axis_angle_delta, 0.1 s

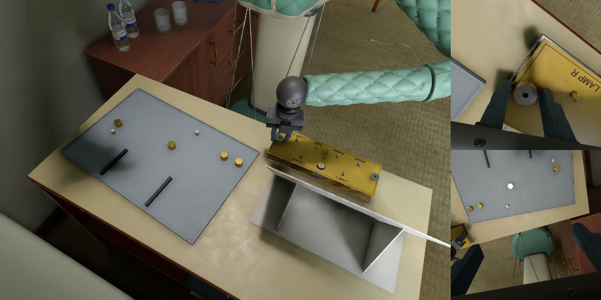R 736 -80 1365, 0 0 -100, 0 -100 0, 110. L 578 305 887, 0 0 -100, -42 91 0, 35. Camera 1184 457 1660, -49 -30 -82, -53 85 1

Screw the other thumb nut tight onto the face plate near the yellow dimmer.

right position: 0.0 0.0 0.0
left position: 0.0 0.0 0.0; rotation: 0.00 0.00 1.00 28.3
